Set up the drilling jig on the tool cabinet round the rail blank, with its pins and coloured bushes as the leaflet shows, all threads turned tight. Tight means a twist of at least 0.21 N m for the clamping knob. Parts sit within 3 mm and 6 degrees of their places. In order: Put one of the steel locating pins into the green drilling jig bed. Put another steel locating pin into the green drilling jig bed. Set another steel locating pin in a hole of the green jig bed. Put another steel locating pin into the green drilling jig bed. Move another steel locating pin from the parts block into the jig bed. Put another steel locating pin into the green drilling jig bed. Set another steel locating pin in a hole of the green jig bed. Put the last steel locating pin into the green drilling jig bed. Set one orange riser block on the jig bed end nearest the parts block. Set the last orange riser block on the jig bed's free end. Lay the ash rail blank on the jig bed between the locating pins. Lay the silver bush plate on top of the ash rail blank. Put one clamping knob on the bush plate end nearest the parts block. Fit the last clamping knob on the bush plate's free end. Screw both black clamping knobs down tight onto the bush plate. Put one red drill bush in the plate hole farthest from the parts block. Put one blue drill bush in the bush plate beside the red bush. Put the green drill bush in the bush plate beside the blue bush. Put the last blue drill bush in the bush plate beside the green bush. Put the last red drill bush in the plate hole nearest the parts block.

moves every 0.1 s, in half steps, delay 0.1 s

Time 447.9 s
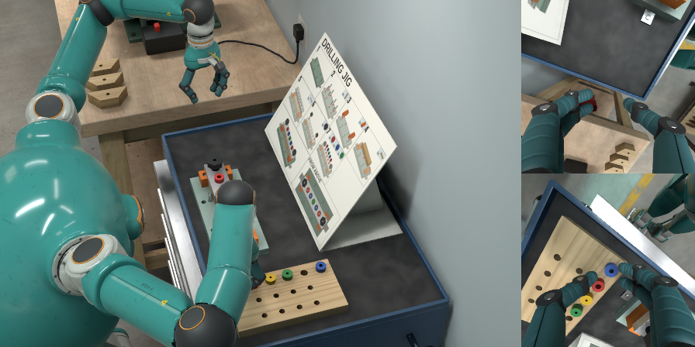C542 R479813512498600502417497556029t500476645i512522647m488523646e470752437 L458794642500600500417500444043t500530646i512471646m488471647e395756677

R498518501
R500512500
hold
R500500500
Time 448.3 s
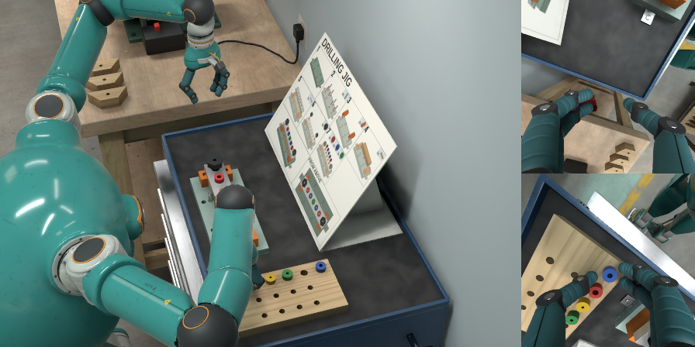C542 R479816512498600502417498556029t500477645i512522647m488523646e471752437 L458794642500600500417500444043t500530646i512471646m488471647e395756677

Rt500504500i500496500m500496500
Rt500505500i500495500
Ri500495500m500496500
Rt500505500i500495500m500496500
Rt500505500i500495500m500496500
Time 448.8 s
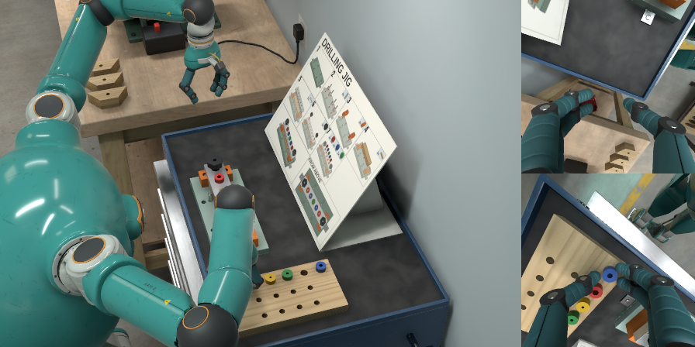C542 R479816512498600502417498556019t500482645i512517647m488518646e471752437 L458794642500600500417500444043t500530646i512471646m488471647e395756677

Rt500505500i500495500m500496500
Rt500499500i500499500m500496500
Rm500495500
Rt500504499i500496499m500499500
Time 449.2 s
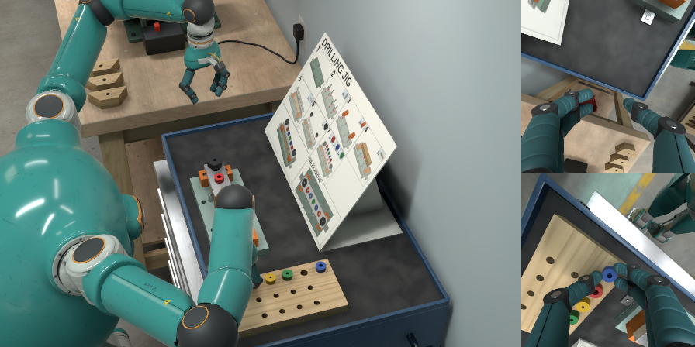C542 R479816512498600502417497556015t500482646i512515647m488515647e471752437 L458794642500600500417500444043t500530646i512471646m488471647e395756677

Rt500510497i500493498m500497499
Rt500511496i500493497m500496498
hold
Rt500509497i500492497m500495498
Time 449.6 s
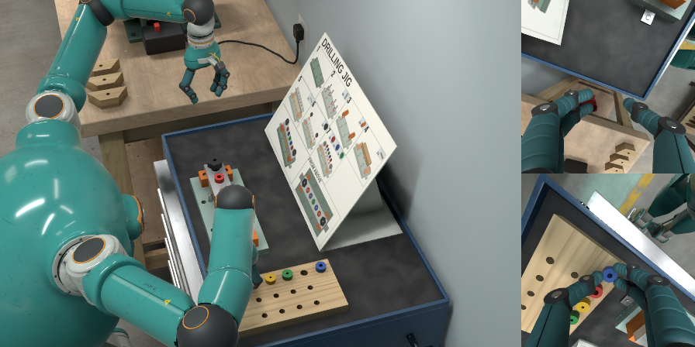C542 R479816512498600502417497556012t500485645i512515647m488515646e471752437 L458794642500600500417500444043t500530646i512471646m488471647e395756677

Ri500491497m500494498
hold
R500498500t500509497
R500484500i500490497
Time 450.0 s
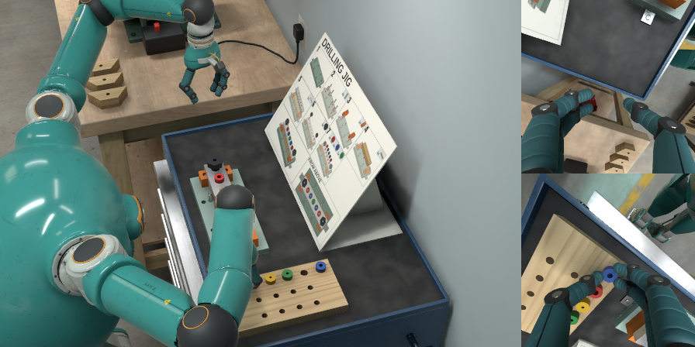C542 R479816512498600502417497556012t500485645i512515647m488514646e471752437 L458794642500600500417500444043t500530646i512471646m488471647e395756677

R499470502t500510496
R494460507500496500500m500493497
R487458517500488500500
R476466545500478500500
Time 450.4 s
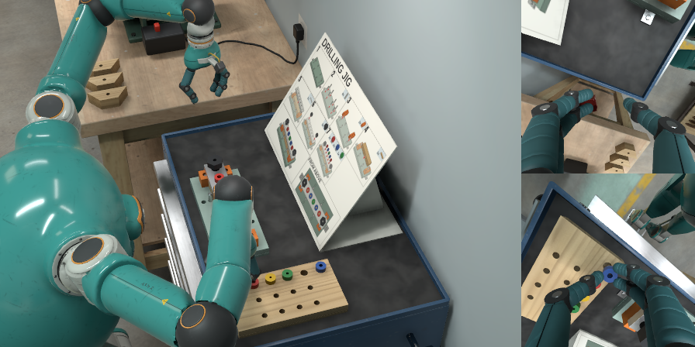C542 R477808514498600502415498552012t500485645i512515647m488514646e471750438 L458794641500600500417500444043t500530646i512471646m488471647e395756677

R463476571500470500500t500511496e544466569
R459482586500466500500e551464590
R464486592500464500500i500489496e550468600
R475488595499464502500t500511495e546474607
